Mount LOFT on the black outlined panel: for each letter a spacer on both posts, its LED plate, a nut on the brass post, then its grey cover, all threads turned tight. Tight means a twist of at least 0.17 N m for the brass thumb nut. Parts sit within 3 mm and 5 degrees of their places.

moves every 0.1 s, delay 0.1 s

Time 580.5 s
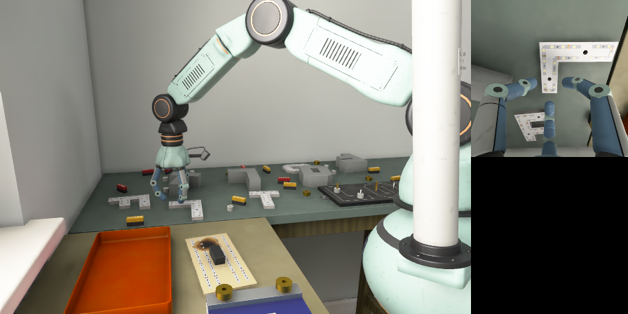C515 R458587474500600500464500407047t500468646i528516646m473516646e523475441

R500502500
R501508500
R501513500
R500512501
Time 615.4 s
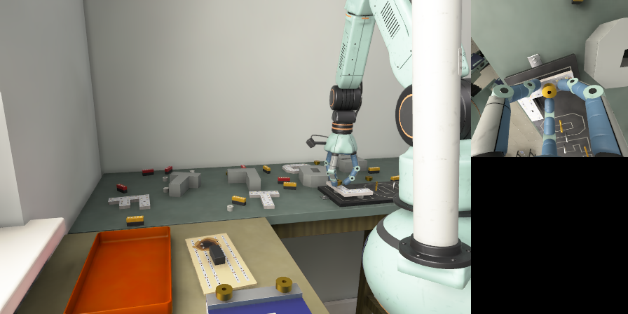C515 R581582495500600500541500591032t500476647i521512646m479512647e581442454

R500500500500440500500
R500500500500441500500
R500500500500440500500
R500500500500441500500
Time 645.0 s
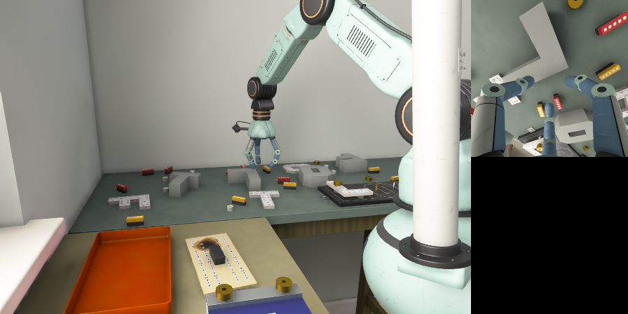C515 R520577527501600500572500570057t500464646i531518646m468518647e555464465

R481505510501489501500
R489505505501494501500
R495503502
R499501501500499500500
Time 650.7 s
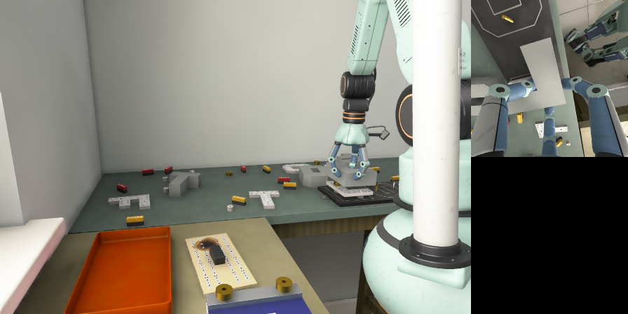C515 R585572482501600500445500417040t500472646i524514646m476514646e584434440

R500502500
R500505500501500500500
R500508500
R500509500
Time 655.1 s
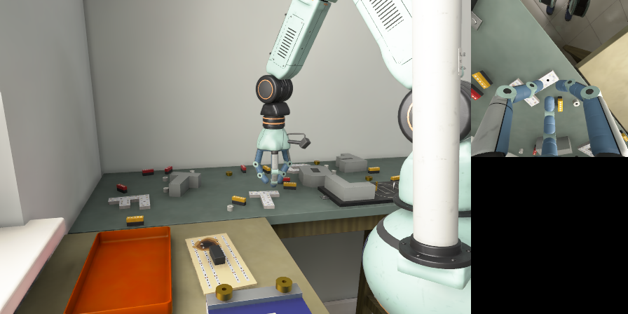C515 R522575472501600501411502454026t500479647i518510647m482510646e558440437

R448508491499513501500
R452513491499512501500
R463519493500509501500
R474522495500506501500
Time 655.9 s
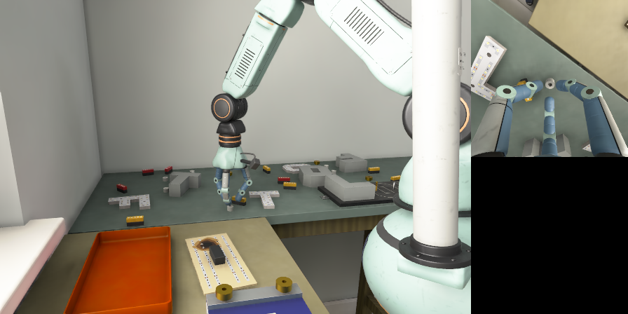C515 R498586467501600500404501473026t500479647i518510647m481510646e541453440

hold
hold
R500507500
R500514500
R500514500
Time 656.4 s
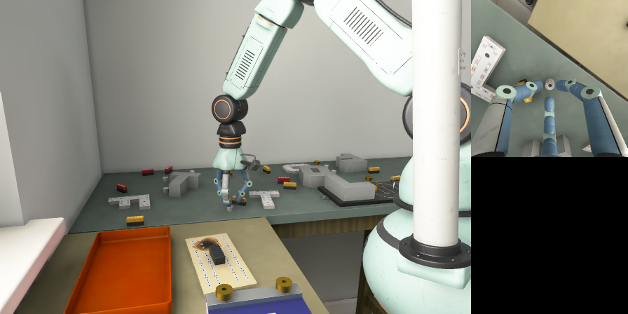C515 R498588467500600500404500472026t500479647i518510647m481510646e539454441

R500509500
R500504500
hold
hold
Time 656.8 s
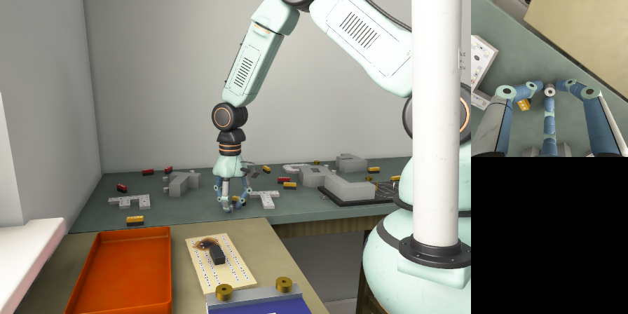C515 R498592467500600500404500472026t500479647i518510647m481510646e538456442

Rt500505500i496497500m504498500
hold
Rt500505500i496497500m504498500
Rt500501500i499499500m501499500
Rt500505498i494496497m506496497
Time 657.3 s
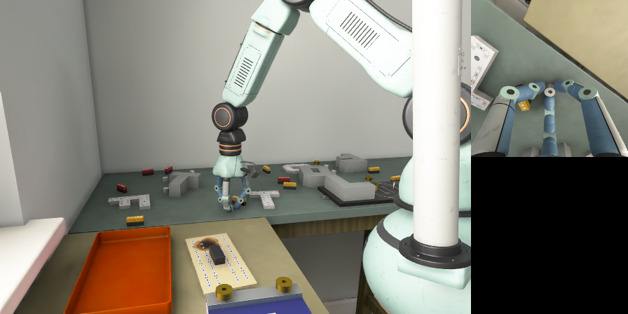C515 R498592467500600500404500472017t500484647i514508647m485508647e538456442

Rt500509496i489494494m511494494
Rt500511495i487493493m513493493
hold
R500499500
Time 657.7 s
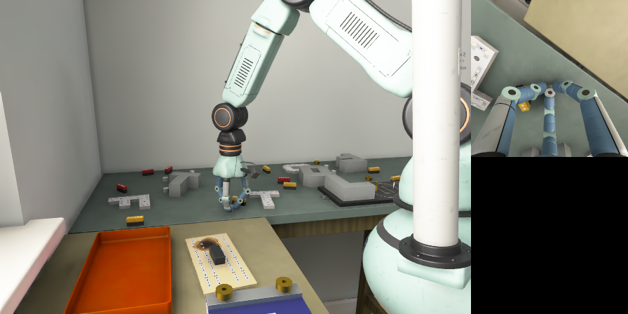C515 R498592467500600500404500472012t500487646i512507645m487507645e538456442

R500498500
R501492500
R502484501
R508475503
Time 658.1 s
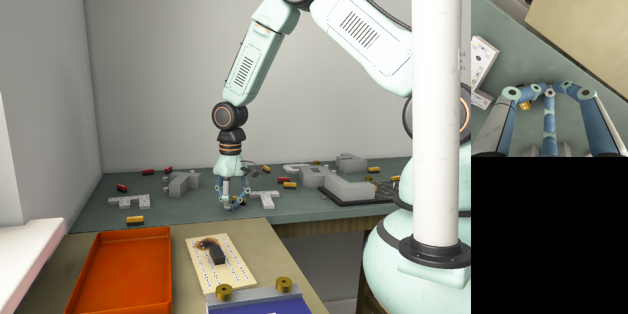C515 R499589467500600500404500472012t500487646i512507645m487507645e540453441

R518470505
R530472508
R541478511
R547486513
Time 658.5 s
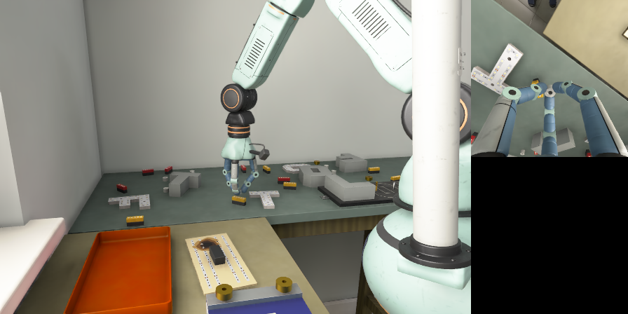C515 R508578470500600500404500472012t500487646i512507645m487507645e552444438

R550493515
R551497515
R552499515
R552500514
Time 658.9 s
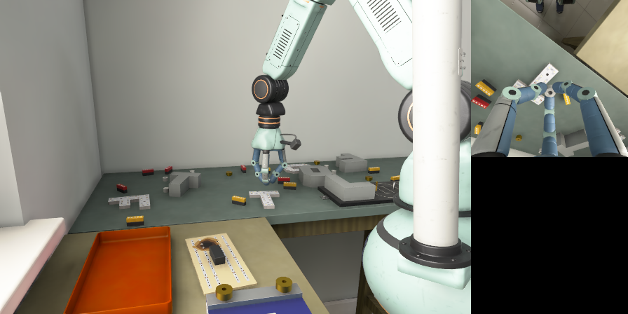C515 R530574476500600500404500472012t500487646i512507645m487507645e563439439

R551501514
R550500514
R550500515
R552500515
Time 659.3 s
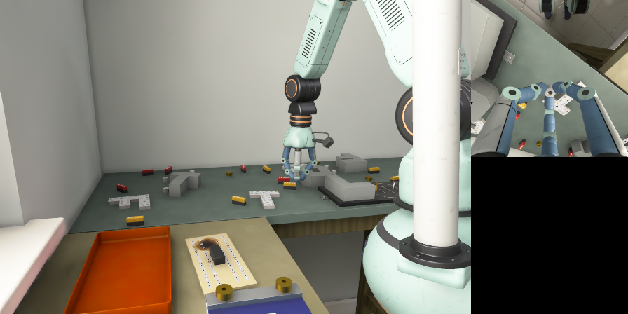C515 R552574482500600500404500472012t500487646i512507645m487507645e572437441

R552500514
R550500514
R550500515
R551501515
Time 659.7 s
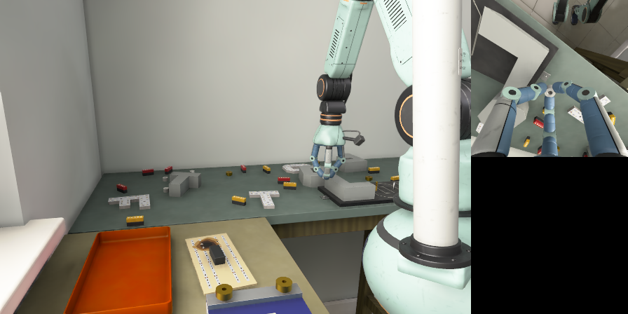C515 R575574488500600500404500472012t500487646i512507645m487507645e581436444

R551501515
R551502515
R550503515
R547505514
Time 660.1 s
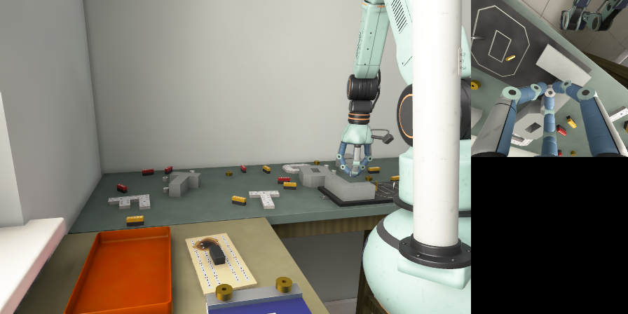C515 R597575494500600500404500472012t500487646i512507645m487507645e590438450

R539507511
R527509508
R515510505
R507508502
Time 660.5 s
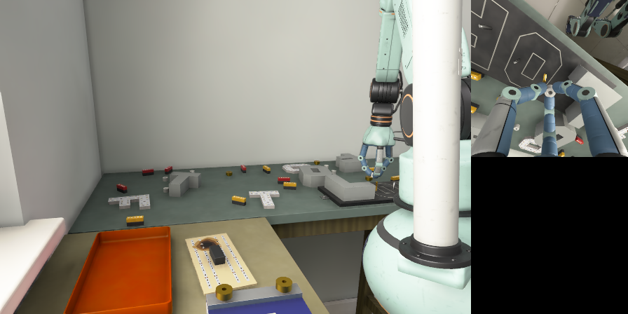C515 R613579498500600500404500472012t500487646i512507645m487507645e597442455

hold
hold
hold
R500501500
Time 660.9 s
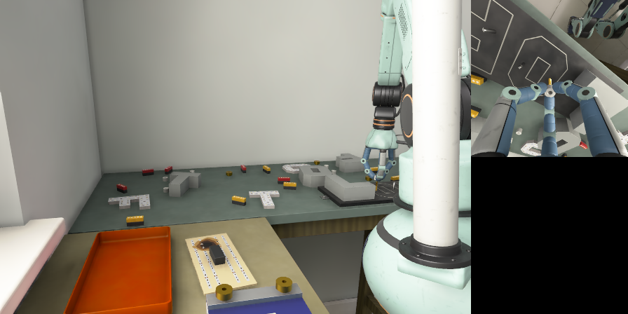C515 R613580498500600500404500472012t500487646i512507645m487507645e597442456

R500503500
R500505500
R500505500
R500506500
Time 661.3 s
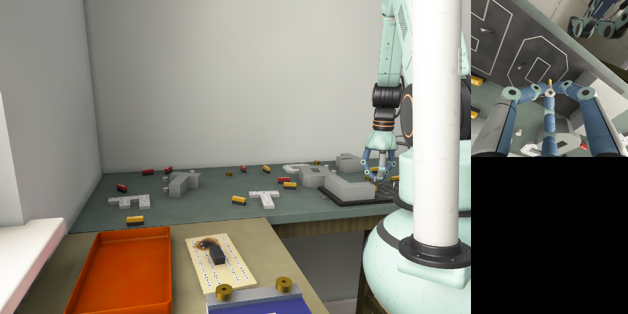C515 R613581498500600500404500473012t500487646i512507645m487507645e597443457

R500508500
R501512500i487493493m512495494
R500516500
R500514500
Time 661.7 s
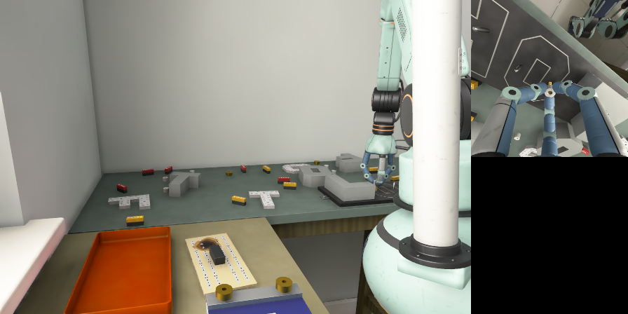C515 R613585498500600500404500472012t500487646i512507645m488507645e598446461

R500508500
R500503500
R500501500
hold
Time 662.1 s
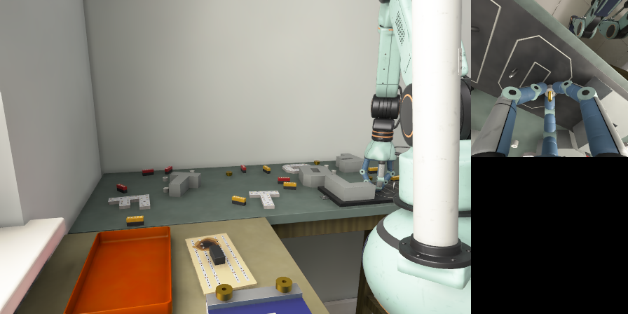C515 R613589498500600500404500472012t500487646i512507645m488508645e598448462

hold
R500499500t500504498i493497497m506497497
R500498500t500499500i499500500m501500500
R500496500t500498500i502501500m498501500
R500493502t500496500i503502500m497502500
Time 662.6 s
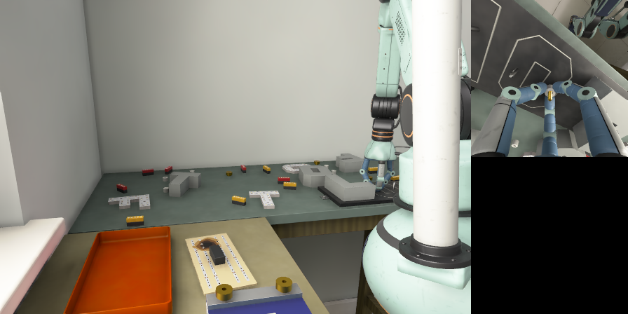C515 R613588498500600500404500472014t500485646i513508646m487508646e598447462

R497491509500502500500m497502500
R494491518500505500500i502501500m498501500
R490493530500509500500i500500499
R487497541500511500500
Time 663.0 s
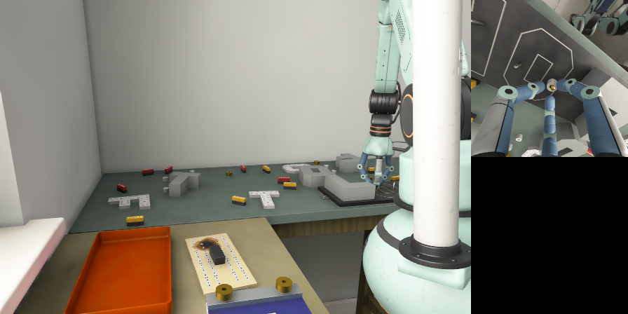C515 R612584503501600500403501478023t500482646i518512647m484510646e596447462

R484499546500512500500t500498500
R483499547500513500500i501500500m499500500
R484500547501514501500t500498501m498501501
R483500548501514501500t500498501i501501501
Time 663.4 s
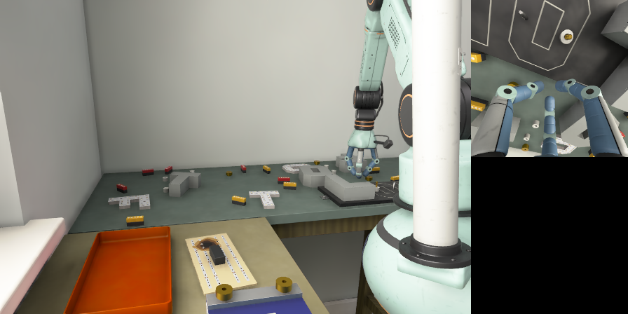C515 R605584523501600499400501497023t500480646i517510646m483510646e594455470

R483501548501513500500
R484502547500513500500
R486503541500512500500
R489504532501509500500
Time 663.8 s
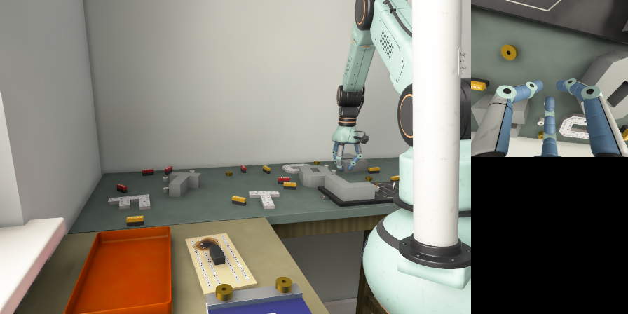C515 R598585546501600499402501519026t500479647i518511647m482511646e591466479

R493505521501506500500
R496505512501503501500
hold
hold
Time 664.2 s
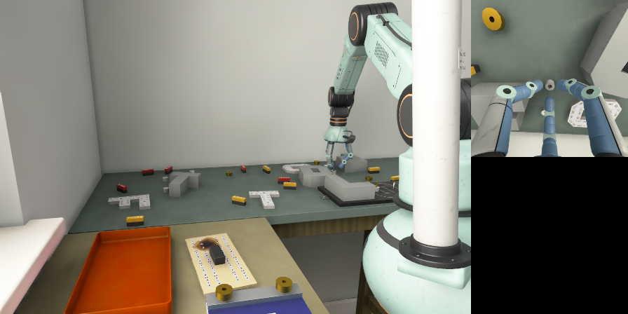C515 R596586552500600500403500524026t500479647i518511647m482511646e591472482

R500500500
hold
R500501500
R500507500
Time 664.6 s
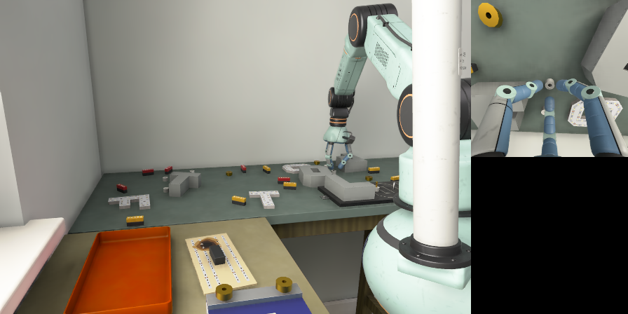C515 R596587552500600500403500524026t500479647i518511647m482511646e591472482

R500513500
R500513500
R500509500
R500504500
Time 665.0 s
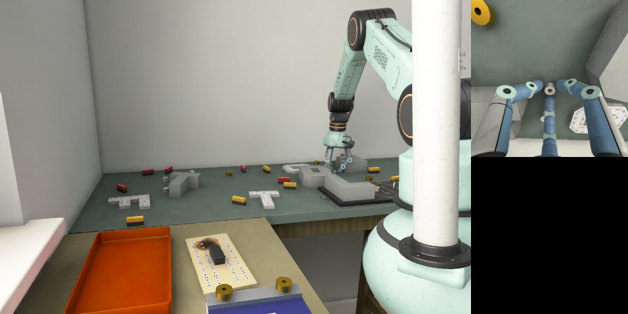C515 R596592552500600500403500524026t500479647i518511647m482511646e591474484

R500501500
R500501500
hold
Rt500505500i496497500m504497500
hold
Rt500505500i496497500m504497500
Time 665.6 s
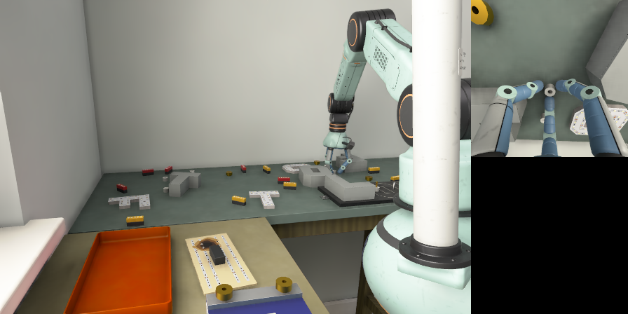C515 R596592552500600500403500524020t500482647i516509647m484509647e591474484

Rt500503499i496498499m504498499
Rt500507497i491495496m509495496
Rt500511495i487492493m513493493
Ri487493492
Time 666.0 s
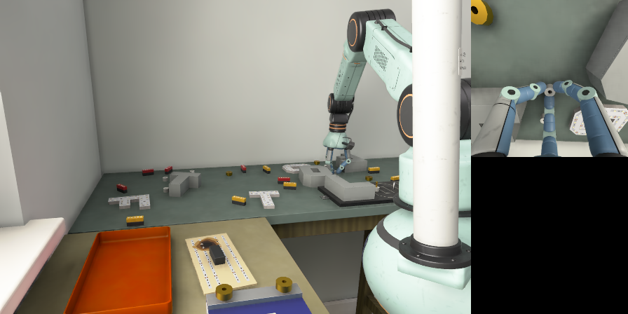C515 R596592552500600500403500524012t500486646i513507646m488507646e591475484

R500499500m512493493
R500496500i487493493m512494493
R501489498
R504482495
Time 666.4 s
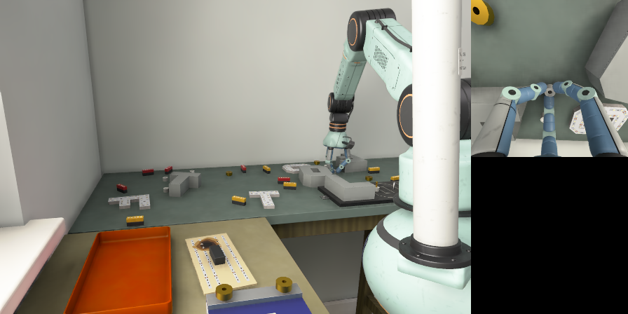C515 R596590552500600500403500524012t500486646i512507646m488506646e591473483

R510478486
R516478475
R522482466
R526488461
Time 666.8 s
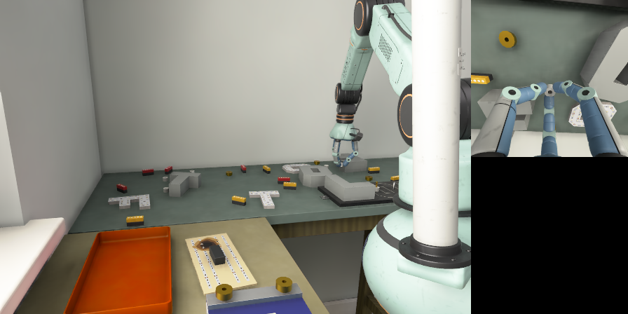C515 R602581542500600501403500524012t500486646i512507646m488506646e593461476

R528494459
R527497459
R527499458
R527500459
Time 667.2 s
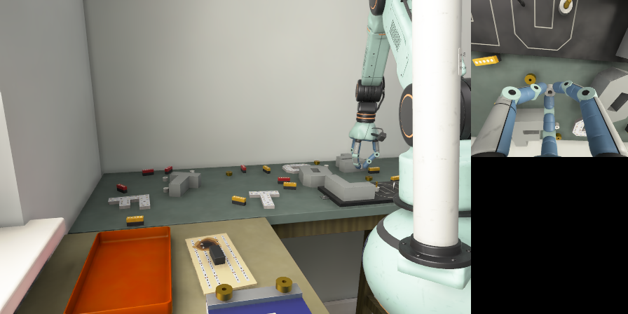C515 R614579524500600501403499524012t500486646i512507646m488506646e598452467

R528500458
R528501459
R523502465i488492493m513496494
R519502472
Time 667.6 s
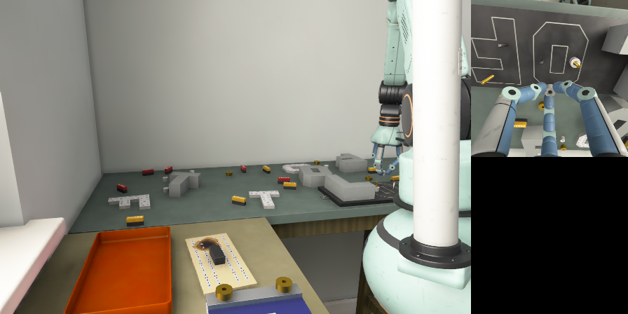C515 R625579507500600501403499524012t500486646i513507646m488506646e603446460

R512504482
R507505490
R503504496
hold
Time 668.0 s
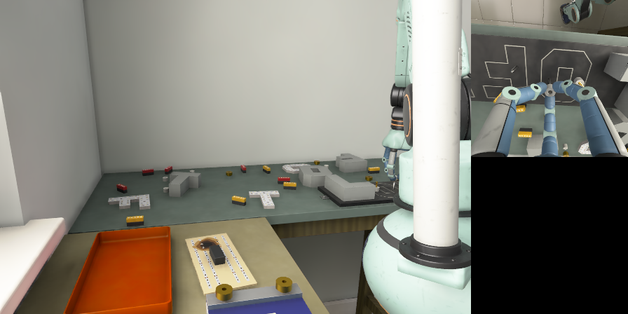C515 R629581501500600500403500524012t500486646i513506646m489507646e605445459

Rm511494494
hold
hold
R500501500
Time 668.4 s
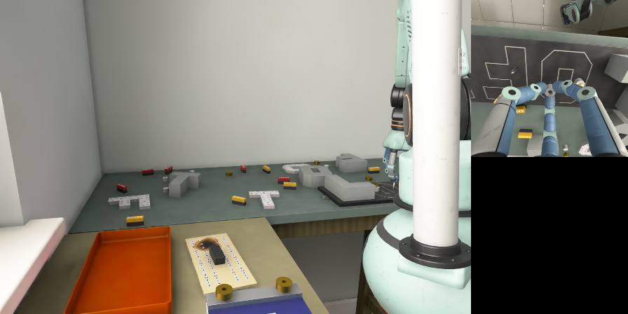C515 R629581501500600500403500524012t500486646i513507646m488507646e605445459

R500503500
R500504500
R500505500i487494493
R500506500
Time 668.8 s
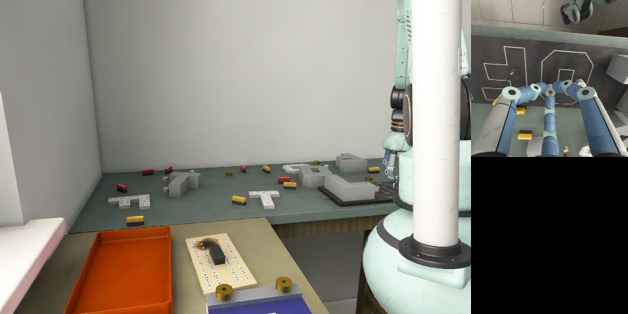C515 R629583501500600500403500524012t500486646i513507646m488507646e606446460

R500508500
R500510500
R500511500
R500509500
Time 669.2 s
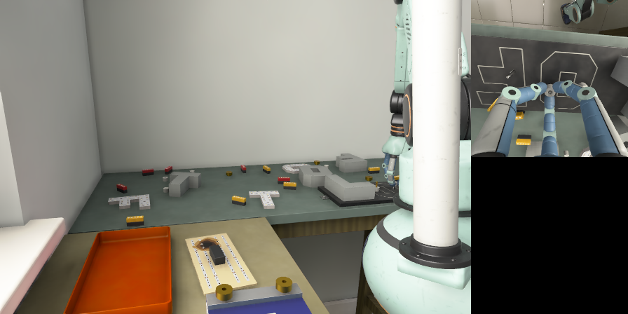C515 R629587501500600500403500524012t500487646i513507646m488507646e607449463

R500507501
hold
R500501500
hold
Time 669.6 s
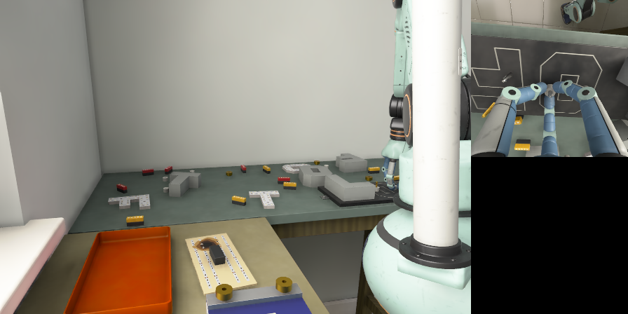C515 R629589501500600500403500524012t500486646i513507646m488507646e607450464

hold
Rt500504498i493497497m506497497
R500498500t500501500i499500500m501500500
R500495500t500498500i502501500m498501500
R500492500t500496500i503502500m497502500
R500486500t500496499i503502499m497502499
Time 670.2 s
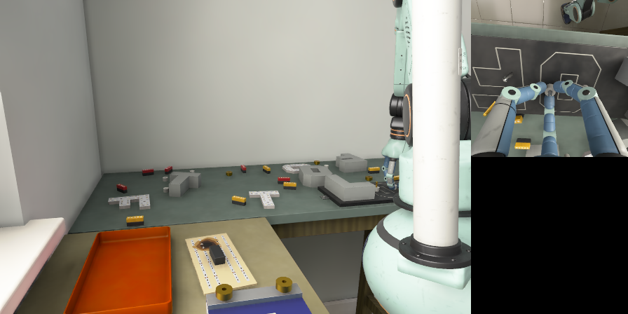C515 R629587501500600500403500524016t500485646i514508646m486508646e607449463

R500482500t500497500m497502500
R500487499t500497500i502501500m497502500
Rt500498501m498501501
Rt500498501i501501501
